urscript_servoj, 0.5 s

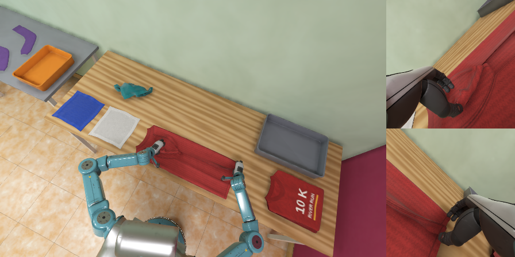R joints 79 42 -71 84 39 -55 48, 697 -250 44, 19 0 -98, 98 2 19, 42, tips 15 18 124, 21 75 125, 4 75 126. L joints 77 59 -75 115 34 -64 64, 586 256 55, 19 0 -98, -98 2 -19, 42, tips 15 -18 124, 21 -75 126, 4 -75 125. Torso joints 211. Base. Camera 237 -47 1296, 43 13 -90, 44 -90 8
servoj([1.3792, 0.7273, -1.2357, 1.4595, 0.6771, -0.9617, 0.8464]) # right
rq_move(143) # right
set_thumb([0.015, 0.018, 0.124]) # right
set_index([0.021, 0.075, 0.125]) # right
set_middle([0.004, 0.075, 0.126]) # right
servoj([1.3422, 1.0213, -1.3017, 2.0061, 0.5856, -1.1148, 1.1172]) # left
rq_move(143) # left
set_thumb([0.015, -0.018, 0.124]) # left
set_index([0.021, -0.075, 0.126]) # left
set_middle([0.004, -0.075, 0.125]) # left
set_torso([0.211])
set_base([0.000, 0.000, 0.0000])

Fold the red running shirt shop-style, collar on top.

servoj([1.4524, 0.6675, -1.2329, 1.3308, 0.8482, -1.0445, 0.7014]) # right
servoj([1.4447, 0.9820, -1.2932, 1.8663, 0.8891, -1.0887, 0.8220]) # left
set_index([0.021, -0.076, 0.125]) # left
set_middle([0.004, -0.076, 0.125]) # left
